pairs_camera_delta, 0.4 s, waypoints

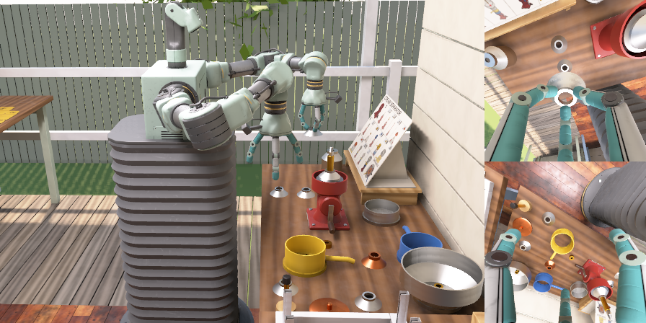R 91 6 1392, 1 93 36, 4 -36 93, 142, tips 0 -82 147, 71 41 147, -71 41 147. L 271 -133 1913, 1 93 36, 16 36 -92, 29, tips 0 22 146, 20 -11 147, -20 -11 146. Base. Camera 861, -1 -93 -36

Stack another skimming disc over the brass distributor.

R: position x=+0 y=+1 z=-1 rotation rx=+0.1 ry=+0.0 rz=+0.0 | L: position x=+25 y=+19 z=-165 grip=-15 thumb thumb_x=+0 thumb_y=-15 thumb_z=-7 index index_x=-22 index_y=+10 index_z=-11 middle middle_x=+21 middle_y=+12 middle_z=-11 | base forward=+0 left=+0 turn_left=+0.0
